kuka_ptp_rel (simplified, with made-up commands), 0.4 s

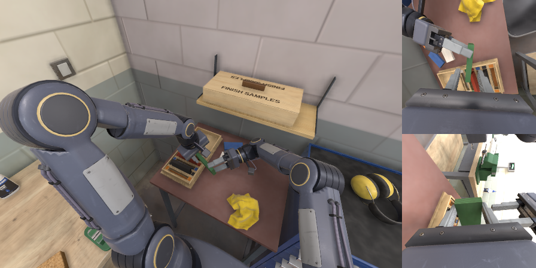R joints -21 81 1 53 46 86 138, 433 198 151, -66 68 -32, -31 14 94, 57. L joints 11 8 5 121 -18 33 -111, 420 249 221, 32 -14 -94, -85 39 -35, 40. Torso joints 580. Base. Camera 45 41 777, 62 34 -70, 48 -88 0

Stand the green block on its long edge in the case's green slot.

R: PTP_REL {A1 0.00, A2 0.05, A3 -0.01, A4 -0.09, A5 0.00, A6 0.04, A7 0.04}
R: GRIP(47.3)
L: PTP_REL {A1 -0.33, A2 3.58, A3 -0.83, A4 0.16, A5 -2.03, A6 -3.30, A7 1.83}
